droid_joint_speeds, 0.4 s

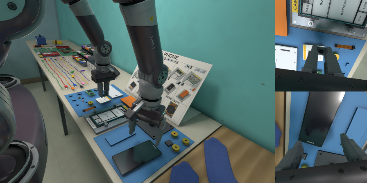R joints -2 25 22 108 0 25 -23, 414 -175 63, 0 0 -100, -41 91 0, 86. L joints -7 26 22 104 -1 29 97, 427 148 70, -1 1 -100, -100 0 1, 19. Torso joints 670. Base. Camera 137 -439 421, 58 67 -46, 78 -62 8

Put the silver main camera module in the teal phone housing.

[0.00, 0.00, 0.00, 0.00, 0.00, 0.00, 0.00, 0.08, -0.34, 0.41, -0.12, -0.49, 0.00, 0.20, 0.34, 0.84, 0.000, 0.000, 0.000, 0.000]
